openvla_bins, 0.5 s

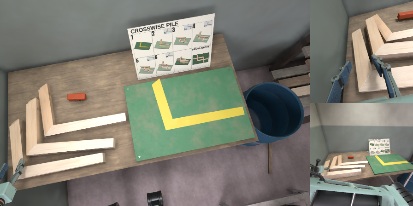R -660 292 952, -20 -53 83, 96 -27 6, 66. Base. Camera 1061, -2 -28 -96

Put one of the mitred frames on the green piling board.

127 125 138 126 128 128 121 128 128 128
